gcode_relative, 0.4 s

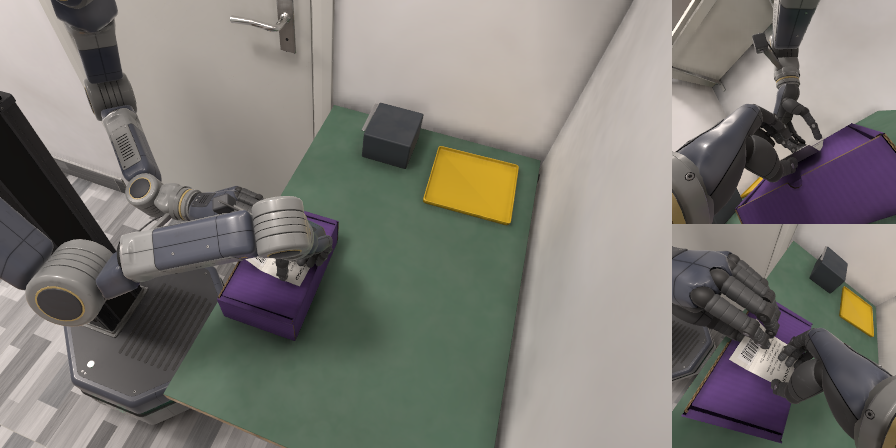R 534 -15 910, -12 -20 -97, 8 97 -21, 30, tips 15 24 124, 21 71 126, 4 68 125, -13 72 121, -27 73 109. L 470 6 930, 87 -1 -49, -49 0 -87, 31, tips 15 -20 124, 21 -67 125, 4 -67 125, -13 -67 122, -28 -69 109. Base. Camera 732 -381 1605, -18 56 -81, 94 33 2

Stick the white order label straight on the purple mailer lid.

T1 G91 G1 X0.0 Y0.0 Z0.0 A0.0 B0.0 C0.0 S37.5
T1 M100 (index) -0.1 -1.3 -0.6
T1 M100 (middle) 0.0 1.1 0.0
T2 G91 G1 X0.0 Y0.0 Z0.0 A0.0 B0.0 C0.0 S27.5
T2 M100 (thumb) 0.8 -3.6 0.4
